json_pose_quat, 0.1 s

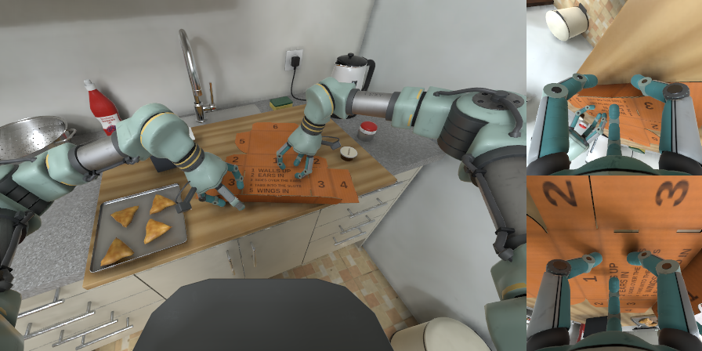R 580 -94 52, 1 22 -98, -85 52 10, 43, tips 0 -29 146, 26 15 146, -26 15 147. L 431 76 92, 5 -45 -89, -9 89 -45, 56, tips 0 36 146, 31 -18 146, -31 -18 147. Base. Head 0 47. Camera 103 0 526, 68 0 -73, 0 -100 0
{"right": {"position": [0.580, -0.094, 0.052], "rotation": [0.059, -0.483, 0.869, 0.092], "gripper": 0.043, "thumb": [0.000, -0.029, 0.146], "index": [0.026, 0.015, 0.146], "middle": [-0.026, 0.015, 0.147]}, "left": {"position": [0.431, 0.076, 0.092], "rotation": [0.015, -0.050, 0.971, -0.233], "gripper": 0.056, "thumb": [0.000, 0.036, 0.146], "index": [0.031, -0.018, 0.146], "middle": [-0.031, -0.018, 0.147]}, "base": [0.000, 0.000, 0.000], "head": [-0.001, 0.819]}

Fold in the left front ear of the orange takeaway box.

{"right": {"position": [0.579, -0.093, 0.040], "rotation": [0.056, -0.483, 0.868, 0.098], "gripper": 0.048, "thumb": [0.000, -0.034, 0.147], "index": [0.027, 0.014, 0.147]}, "left": {"position": [0.433, 0.076, 0.092], "middle": [-0.032, -0.018, 0.147]}, "head": [-0.003, 0.818]}
